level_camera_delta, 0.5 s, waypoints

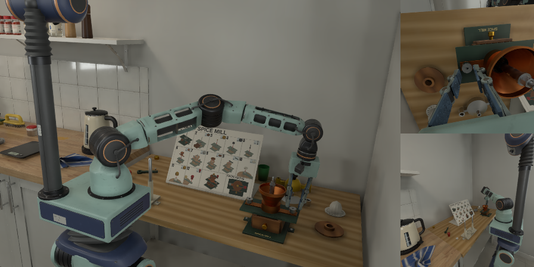R 364 588 1096, -9 99 5, -97 -10 23, 33. Base. Camera 706, 1 29 96, 100 -3 0

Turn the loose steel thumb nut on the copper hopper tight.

R497500494510381495501 B500500500
